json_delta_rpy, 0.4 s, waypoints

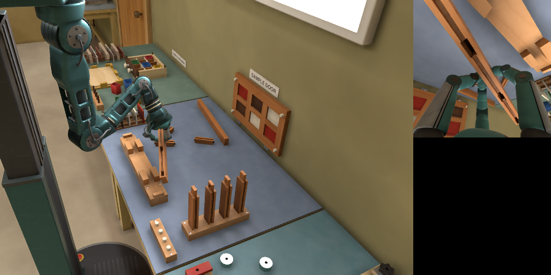R 364 96 158, 22 19 -95, -31 94 12, 11, tips 0 -6 151, 26 15 152, -5 3 151. Base. Camera 128 -1001 939, 29 77 -57, 94 -33 4

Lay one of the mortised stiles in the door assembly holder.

{"arm": {"position": {"x": -77.9, "y": 11.9, "z": -31.2}, "rotation": {"roll": -9.8, "pitch": 13.2, "yaw": 17.3}, "grip": 0.14, "thumb": {"thumb_x": 0.0, "thumb_y": 22.5, "thumb_z": -16.6}, "index": {"index_x": -34.9, "index_y": -19.9, "index_z": -21.9}, "middle": {"middle_x": 29.9, "middle_y": -17.9, "middle_z": -27.8}}}
